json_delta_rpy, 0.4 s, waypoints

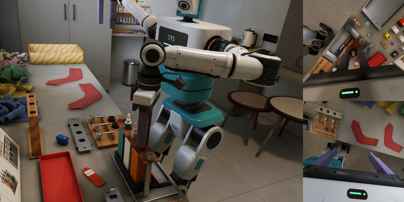R 330 -282 1194, 0 0 -100, 0 -100 0, 128. L 484 358 958, 0 0 -100, 73 68 0, 31. Base. Camera 845 884 1362, -53 -75 -40, -84 54 10

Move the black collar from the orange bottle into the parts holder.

{"right": {"position": {"x": 0.2, "y": -0.3, "z": -0.4}}, "left": {"position": {"x": -0.1, "y": 0.1, "z": 0.0}, "rotation": {"roll": -0.7, "pitch": 0.0, "yaw": 52.3}, "grip": 0.00}}
